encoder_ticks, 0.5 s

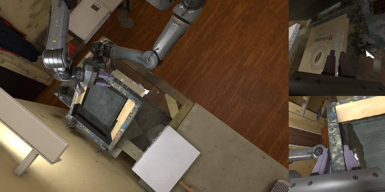R joints 93 -3 -93 40 -69 65 -102, 532 141 1113, -47 74 -47, 71 0 -71, 36. L joints 50 2 -96 72 22 -99 -136, 548 1 821, 66 48 -57, 0 -76 -64, 14. Torso joints 420. Base. Camera 603 404 1967, -13 -10 -99, -61 80 0
3110,2012,985,2497,1265,2787,885,36,2618,2069,954,2866,2302,917,498,14,420,0,0,2048

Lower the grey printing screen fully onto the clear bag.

3114,2009,981,2494,1267,2793,887,0,2628,2188,932,3011,2385,922,476,24,418,0,0,2048
